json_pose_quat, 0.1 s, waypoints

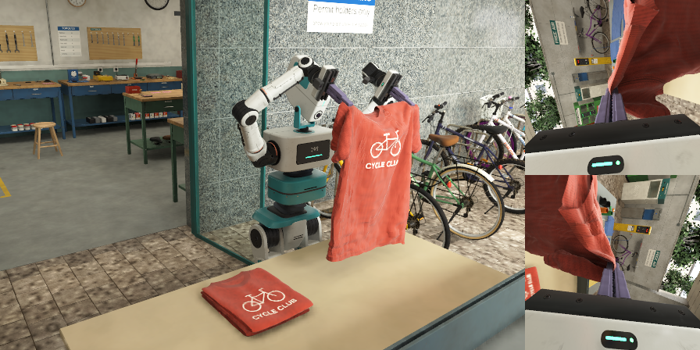R 509 -182 1495, 89 2 -46, 46 0 89, 3. L 503 187 1465, 89 -1 -46, -46 -10 -88, 3. Base. Camera 1660 -1396 1741, -77 56 -30, 58 81 2
{"right": {"position": [0.509, -0.182, 1.495], "rotation": [0.364, 0.600, 0.607, 0.374], "gripper": 0.003}, "left": {"position": [0.503, 0.187, 1.465], "rotation": [0.343, -0.632, 0.575, -0.390], "gripper": 0.003}, "base": [0.000, 0.000, 0.000]}

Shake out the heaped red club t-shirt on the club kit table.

{"right": {"position": [0.506, -0.183, 1.491], "rotation": [0.363, 0.601, 0.607, 0.372], "gripper": 0.000}, "left": {"position": [0.504, 0.190, 1.488], "rotation": [0.362, -0.609, 0.604, -0.366], "gripper": 0.000}}
